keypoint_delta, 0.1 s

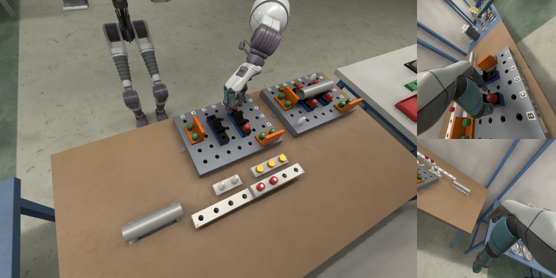R -575 358 440, 0 100 0, 38 0 -92, 119, tips 21 -14 152, 30 130 154, 6 130 155. L 159 566 512, 15 96 -22, 74 5 68, 22, tips 21 -28 153, 22 -88 154, 9 -54 92. Base. Camera 674, 7 85 52, 100 -9 0

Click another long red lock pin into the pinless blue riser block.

R500500500t500500500 L508472479496500502504500506t500500500i500499500m500500500 B500500500
